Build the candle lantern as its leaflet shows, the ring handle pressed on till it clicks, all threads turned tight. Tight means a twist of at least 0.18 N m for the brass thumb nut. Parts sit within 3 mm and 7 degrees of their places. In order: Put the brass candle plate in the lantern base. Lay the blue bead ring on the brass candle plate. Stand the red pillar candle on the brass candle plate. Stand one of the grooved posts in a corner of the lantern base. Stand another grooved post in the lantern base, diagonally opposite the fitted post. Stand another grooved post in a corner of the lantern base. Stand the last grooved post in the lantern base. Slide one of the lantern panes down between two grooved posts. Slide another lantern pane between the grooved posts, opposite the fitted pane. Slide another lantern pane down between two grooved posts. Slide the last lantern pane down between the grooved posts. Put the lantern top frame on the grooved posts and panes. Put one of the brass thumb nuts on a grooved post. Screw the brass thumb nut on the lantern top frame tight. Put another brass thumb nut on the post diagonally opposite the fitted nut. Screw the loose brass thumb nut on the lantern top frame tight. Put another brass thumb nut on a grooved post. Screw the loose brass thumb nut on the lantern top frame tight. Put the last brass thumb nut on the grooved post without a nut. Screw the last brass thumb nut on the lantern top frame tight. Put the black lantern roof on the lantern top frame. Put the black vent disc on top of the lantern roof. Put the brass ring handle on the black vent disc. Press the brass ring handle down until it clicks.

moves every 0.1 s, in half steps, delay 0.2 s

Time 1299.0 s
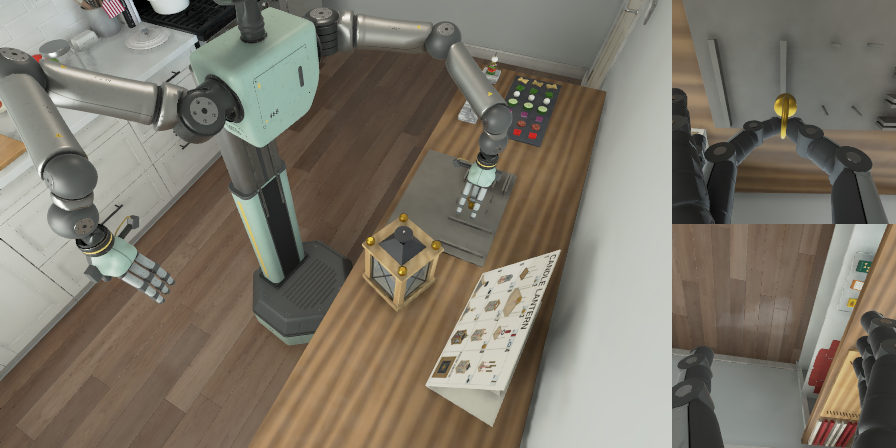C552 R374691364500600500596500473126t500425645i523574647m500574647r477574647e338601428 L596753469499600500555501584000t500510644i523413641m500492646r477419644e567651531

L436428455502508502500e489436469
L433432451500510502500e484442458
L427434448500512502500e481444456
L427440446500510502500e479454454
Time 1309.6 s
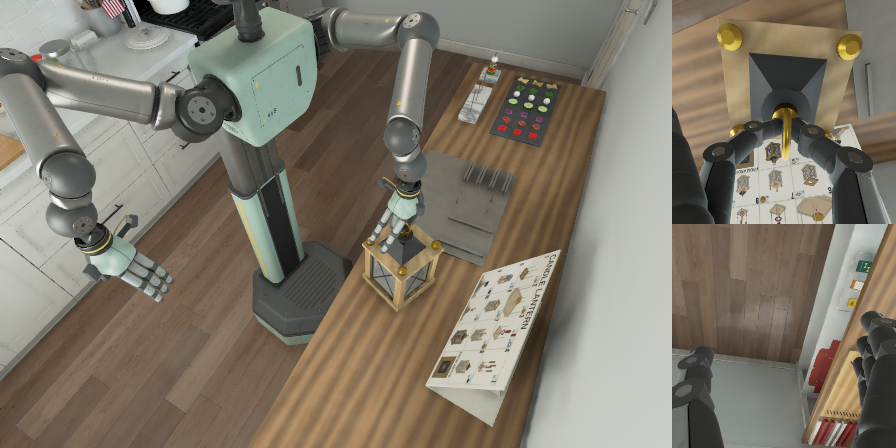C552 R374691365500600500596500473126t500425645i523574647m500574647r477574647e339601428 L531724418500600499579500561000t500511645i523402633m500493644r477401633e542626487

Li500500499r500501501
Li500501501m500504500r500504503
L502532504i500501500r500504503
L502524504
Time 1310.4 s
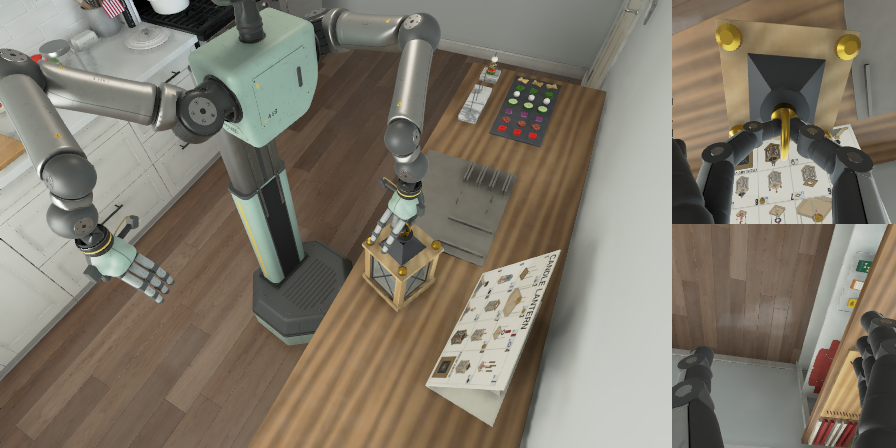C552 R374691364500600500596500473126t500425645i523574647m500574647r477574647e339601428 L532724418500600500580500561000t500509644i523406635m500494644r477406636e542626487

L497482506t500503501i500489492m500497502r500489492
L495488506t500503501r500490493
Lm500497502r500490493
Lr500496496
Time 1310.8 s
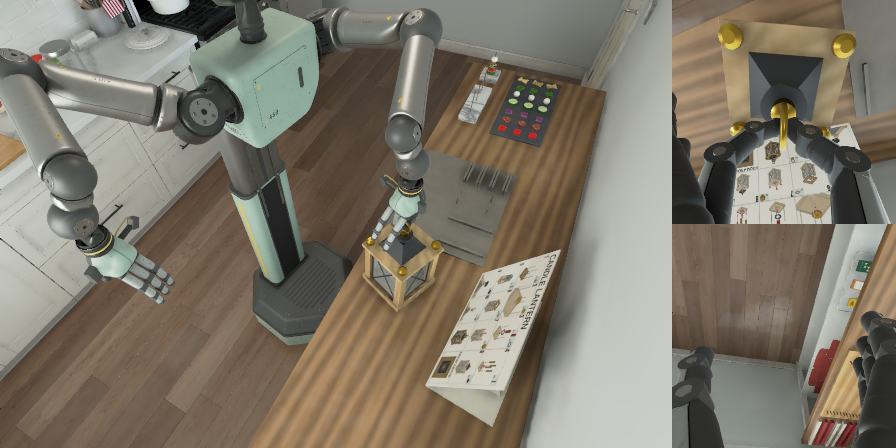C552 R374691364500600500596500473126t500425645i523574647m500574647r477574647e338601428 L532721418500600500580500561000t500510645i523404634m500493645r477404635e542624488

L502500502t500498500m500501500
Lt500495500m500504500
L500498504m500505500
Lt500497499m500504499r500497497
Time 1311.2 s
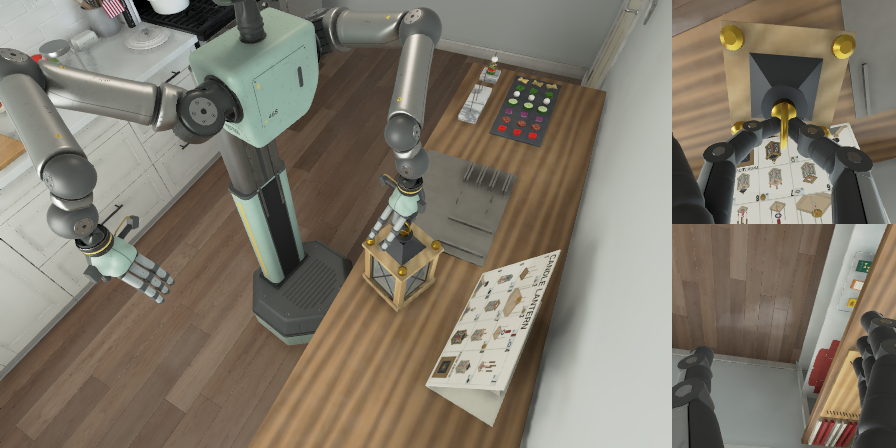C552 R374691364500600500596500473126t500425645i523574647m500574647r477574647e338601428 L532721418500600500580500561000t500510645i523398629m500492646r477401633e542623488

Lt500494497i500503502m500510496r500499499
L500498504t500496498i500505504m500506497r500501501
Li500505504
Li500506505
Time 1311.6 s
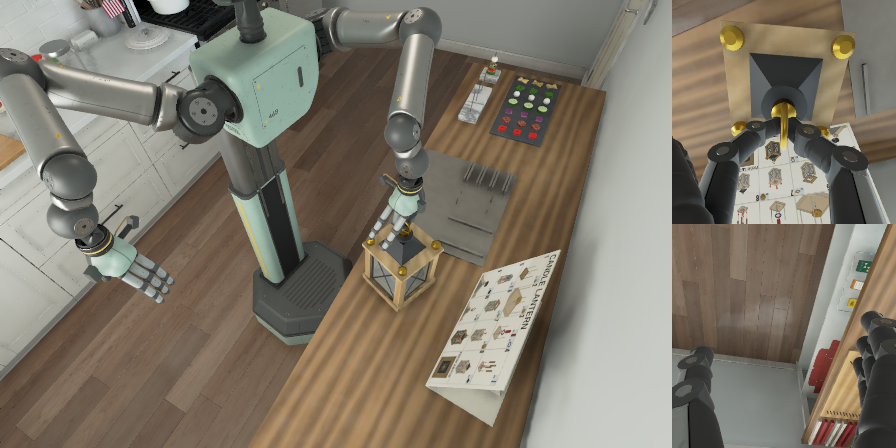C552 R374691364500600500596500473126t500425645i523574647m500574647r477574647e338601428 L532721418500600500580500561000t500508645i523399631m500494647r477403634e542623488

Li500506505r500501500
L500498504i500505504r500501500
L500494504t500497499i500502501m500505498
L500490504i500500499r500504503
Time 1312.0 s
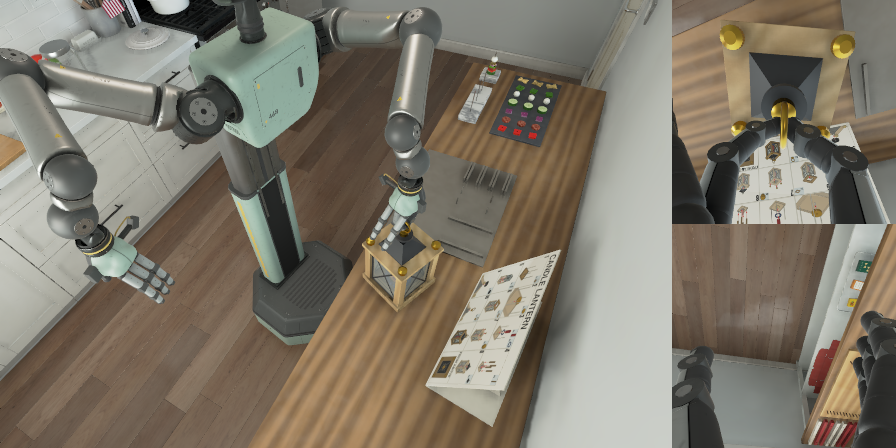C552 R374691364500600500596500473126t500425645i523574647m500574647r477574647e338601428 L532721418500600500580500561000t500508645i523406636m500494647r477405635e542623488

L500488504i500500499
L500488504i500502501
hold
Lt500496498i500501501m500506498
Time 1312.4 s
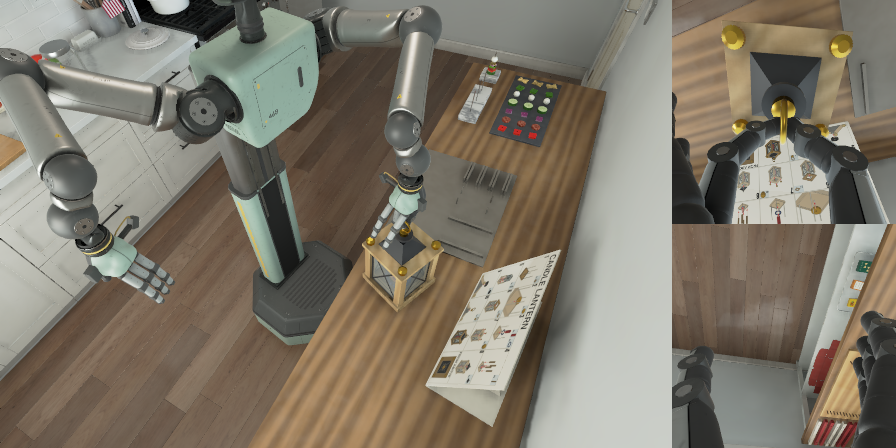C552 R374691364500600500596500473126t500425645i523574647m500574647r477574647e338601428 L532719418500600500580500561000t500508645i523408637m500494647r477408637e542622488

Lt500493496i500504503m500510495r500502501
Li500506504r500504503
Lt500493497i500507504r500506503
Li500507504m500509496r500506503
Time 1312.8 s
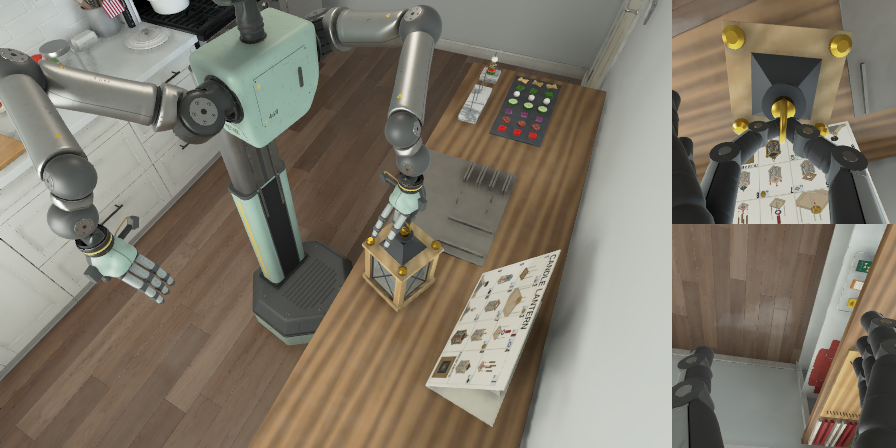C552 R374691364500600500596500473126t500425645i523574647m500574647r477574647e338601428 L532719418500600500580500561000t500506644i523410639m500497645r477410639e542622489

L498496504t500494498i500506503r500504502
L498494504i500506503r500505503
Lm500509496r500506503
L500496504r500505502
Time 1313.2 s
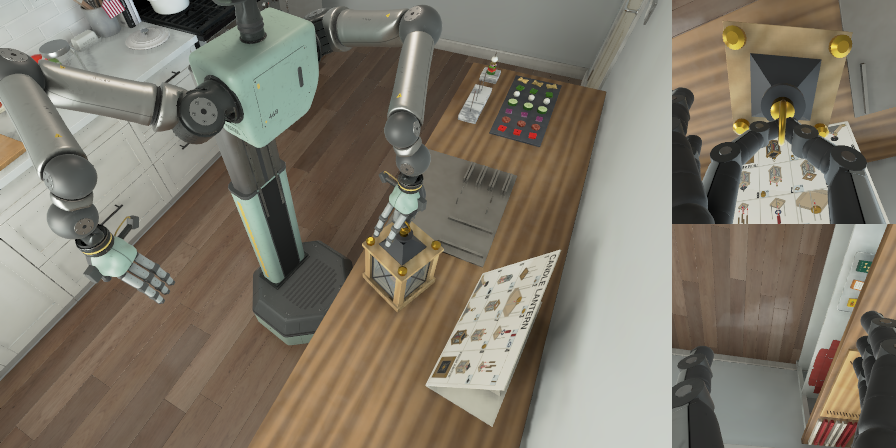C552 R374691364500600500596500473126t500425645i523574647m500574647r477574647e338601428 L532719418500600500580500561000t500505644i523418643m500497645r477416642e542622489

Li500502501
Lt500494497m500510495r500502501
L500500504
L500502504
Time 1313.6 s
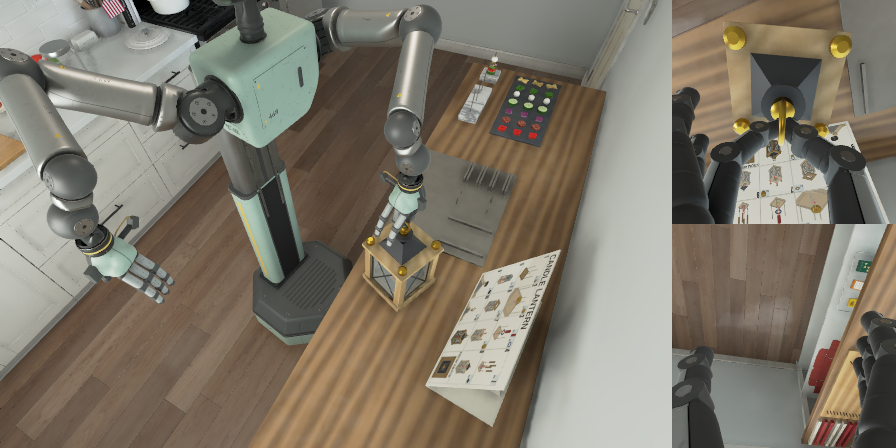C552 R374691364500600500596500473126t500425645i523574647m500574647r477574647e338601428 L532719418500600500580500561000t500505644i523422645m500497645r477421645e541622489

L500504504
L500504504
L500504504t500497499m500505498
Lt500501500m500499500
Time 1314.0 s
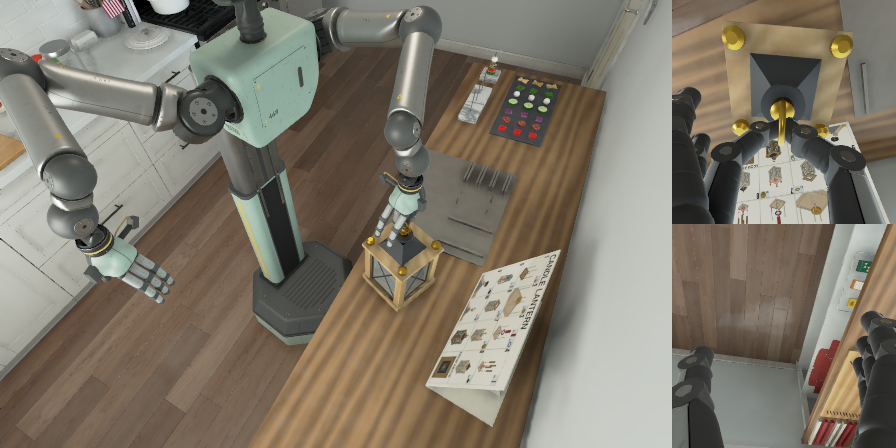C552 R374691364500600500596500473126t500425645i523574647m500574647r477574647e338601428 L532720418500600500580500561000t500504643i523422645m500499645r477422645e542623488

Lt500502501i500495498m500497501r500495498
Lt500505500i500486493m500497499r500486492
Lt500508500i500483490m500494499r500486492
Lt500510500i500484489m500492499r500487492
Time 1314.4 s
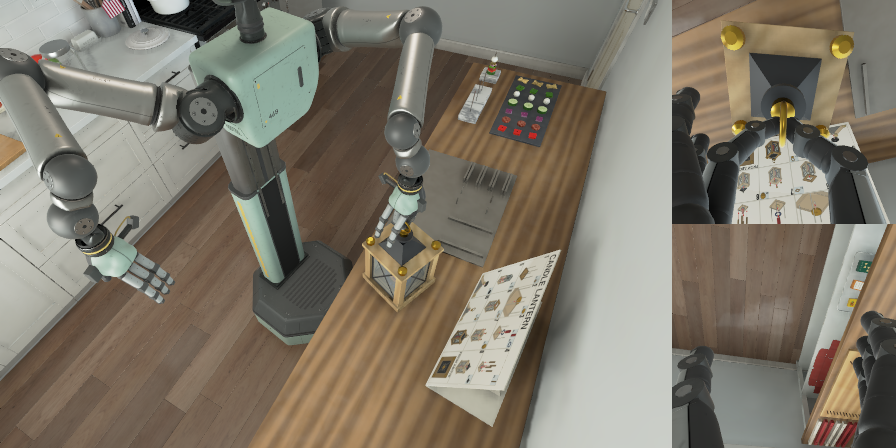C552 R374691364500600500596500473126t500425645i523574647m500574647r477574647e338601428 L532720418500600500580500561000t500507644i523420644m500493647r477420645e542623488

L500498504m500493500r500487491
Li500492494r500489492
hold
Li500493494
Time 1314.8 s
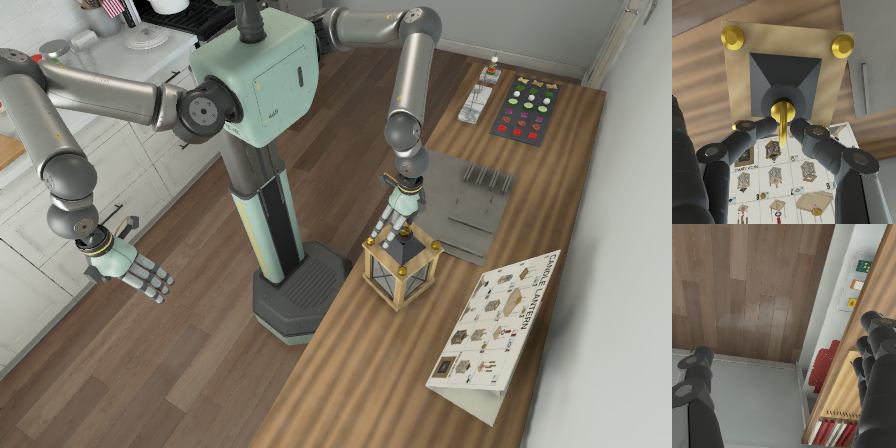C552 R374691364500600500596500473126t500425645i523574647m500574647r477574647e338601428 L532720418500600500580500561013t500516644i523404635m500485646r477401633e542623488

L500488504t500504500m500496500r500498498
L500470504t500507500m500493500
L500456504t500510500i500499499m500490500r500497498
L498450504t500512500m500488500r500497497
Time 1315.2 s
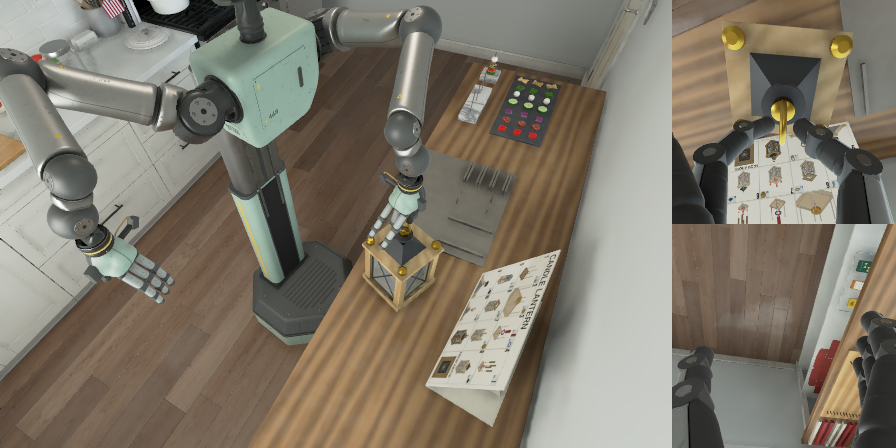C552 R374691364500600500596500473126t500425645i523574647m500574647r477574647e338601428 L532718418500600500580500561018t500518645i523398630m500483646r477400631e542622489

L498456504t500512500m500488500r500498498
L500466504e486474501
L500478502t500506500e488478501
hold
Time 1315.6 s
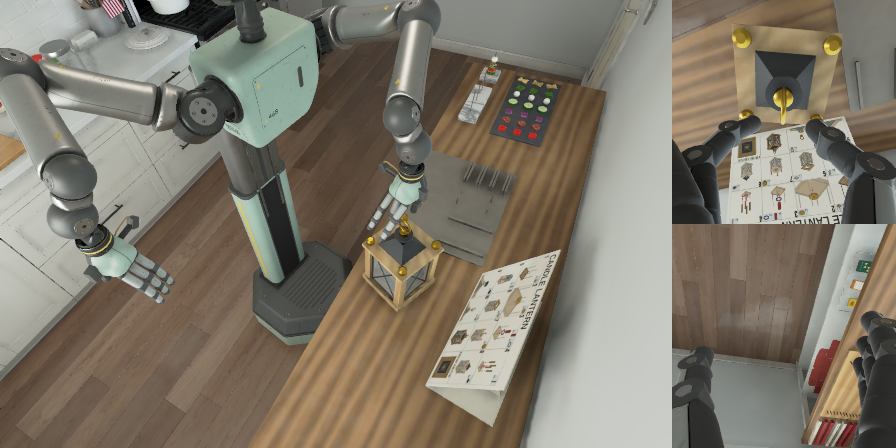C552 R374691364500600500596500473126t500425645i523574647m500574647r477574647e338601428 L532709418500600500580500561043t500530645i523397629m500470646r477398629e541617490

hold
hold
hold
hold
hold
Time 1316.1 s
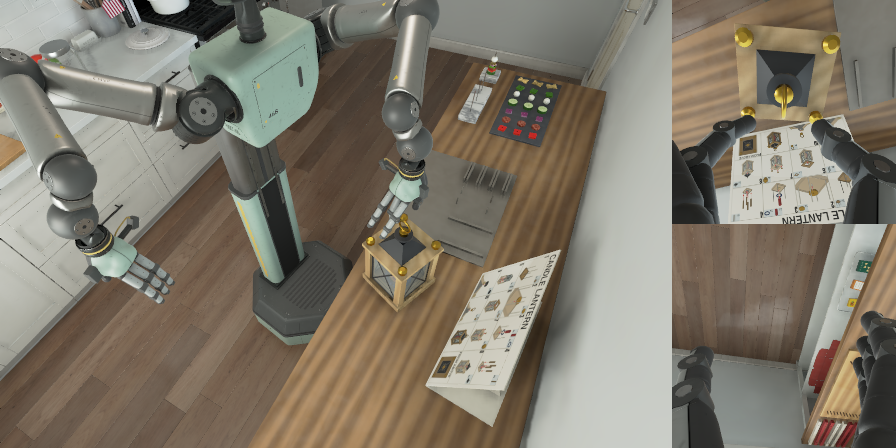C552 R374691364500600500596500473126t500425645i523574647m500574647r477574647e338601428 L532707418500600500580500561050t500534645i523397629m500467646r477397629e539614490

L500500504
hold
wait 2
L491496513t500504500m500496500
L477492526t500505500m500495500
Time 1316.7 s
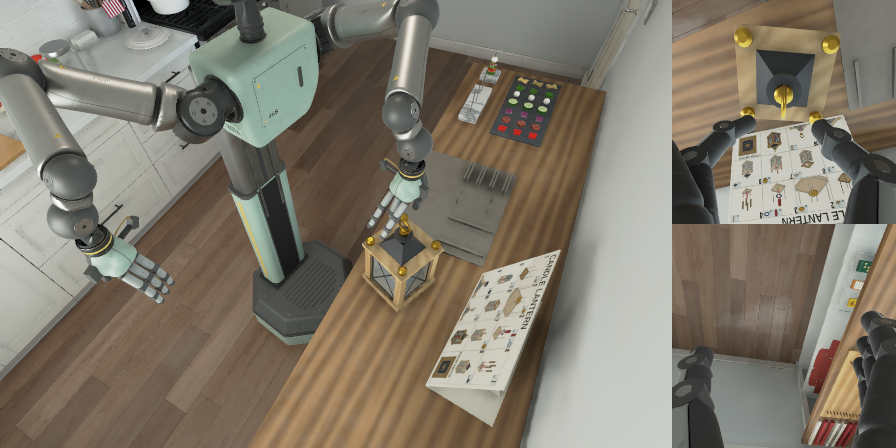C552 R374691364500600500596500473126t500425645i523574647m500574647r477574647e338601428 L532708418500600500580500561050t500535645i523397629m500467646r477397629e539615490

L464488536
L453484547e505474525
L444482556e499462528
L437482560e501468528
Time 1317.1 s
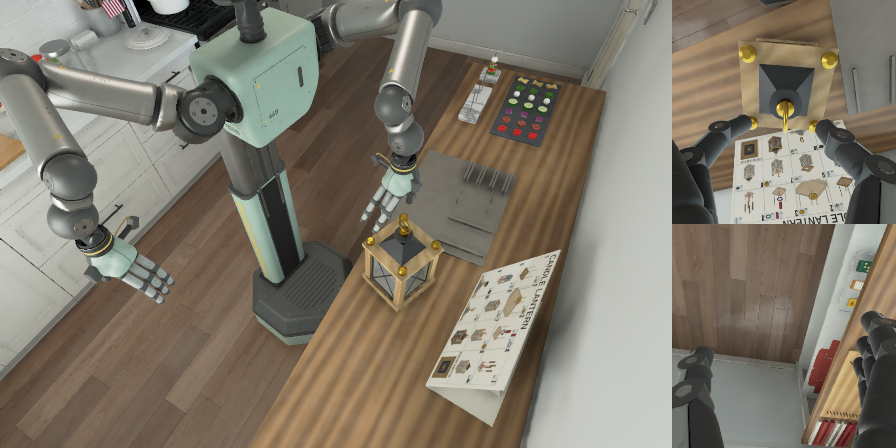C552 R374691364500600500596500473126t500425645i523574647m500574647r477574647e338601428 L525706425500600500580500561058t500539645i523397629m500463646r477397629e541611495

L440484554
L451484545
L466490535
L479494524
